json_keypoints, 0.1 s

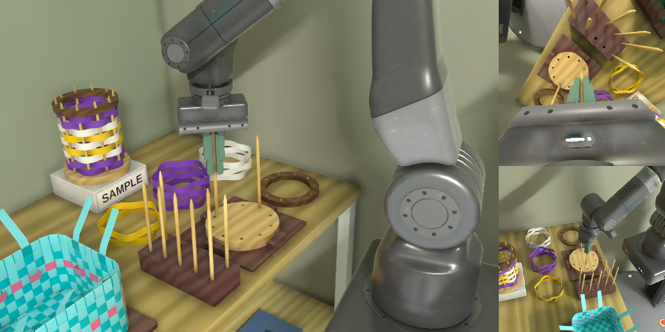R 425 -38 164, 2 2 -100, 82 57 2, 5. Camera -23 680 613, 41 -78 -47, -89 -45 -4
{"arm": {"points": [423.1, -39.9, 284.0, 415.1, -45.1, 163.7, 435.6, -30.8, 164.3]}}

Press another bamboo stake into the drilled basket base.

{"arm": {"points": [427.2, -90.3, 282.0, 420.3, -94.8, 161.9, 436.7, -83.4, 162.2]}}
